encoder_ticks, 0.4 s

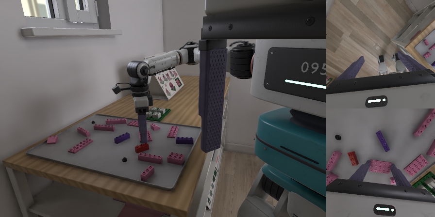R joints 84 98 -90 116 -92 84 36, 315 -480 17, 0 0 -100, -31 -95 0, 79. L joints 113 27 -81 91 -68 108 -111, 428 104 263, 0 0 -100, 0 -100 0, 128. Torso joints 279. Base. Camera 582 201 386, -44 -83 -34, -88 48 -3
3005,3168,1023,3369,1001,3008,2457,79,3337,2350,1129,3079,1275,3282,790,128,279,0,0,2048

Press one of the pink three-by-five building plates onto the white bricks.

3054,3192,1064,3366,1035,3093,2376,69,3339,2348,1129,3076,1276,3284,790,128,278,0,0,2048
